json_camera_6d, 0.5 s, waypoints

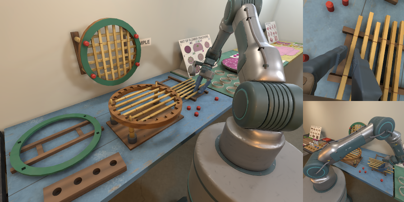R 289 -64 1008, -38 91 17, -68 -40 62, 18. Base. Camera 516, 0 -84 -54
{"arm": {"position": [0.289, -0.064, 1.008], "rotation": [-0.635, -0.116, -0.764, -0.675, -0.397, 0.621], "gripper": 0.018}, "base": [0.000, 0.000, 0.000]}

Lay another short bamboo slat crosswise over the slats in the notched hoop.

{"arm": {"position": [0.289, -0.063, 1.009], "rotation": [-0.634, -0.117, -0.764, -0.675, -0.399, 0.621], "gripper": 0.000}, "base": [0.000, 0.000, 0.000]}
